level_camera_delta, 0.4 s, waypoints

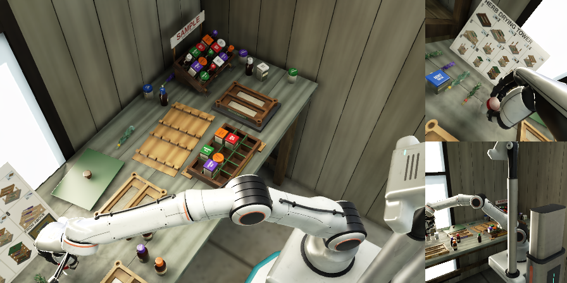R -451 1183 486, 0 100 0, -88 0 47, 32, tips 21 38 176, 34 92 178, 9 91 178, -14 58 84, -30 58 76. Base. Camera 1288, -1 78 62, 100 1 0

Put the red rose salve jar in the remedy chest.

R500496500500500500485t501517496i499492498m500491497r499503496l500501497 B500500500
